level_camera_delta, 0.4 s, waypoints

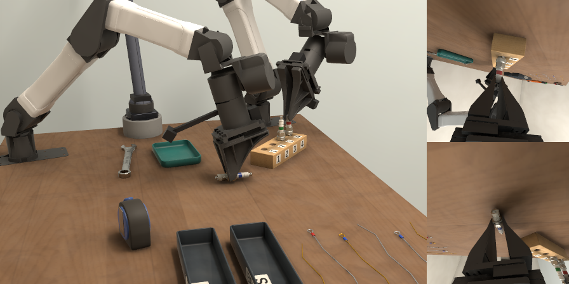R 22 416 1032, 28 96 -5, -23 12 97, 18. L 164 356 1227, -51 58 -64, 78 -1 -62, 10. Camera 1234, -1 32 95, 100 3 0

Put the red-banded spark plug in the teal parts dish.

R496453509500500497490 L497462498503498498490
